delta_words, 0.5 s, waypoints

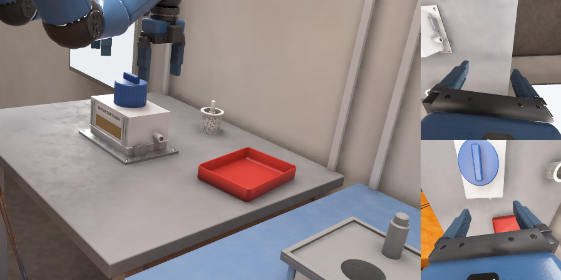R -90 252 1078, 0 100 0, 64 0 77, 94. L -297 272 1389, 0 100 0, -48 0 88, 94. Base. Camera 461, 4 35 93, 99 -12 0

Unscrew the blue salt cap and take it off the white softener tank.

R left 66 up 1 away 43 cw 49 L right 1 near 1 tipaway 0 B500500500
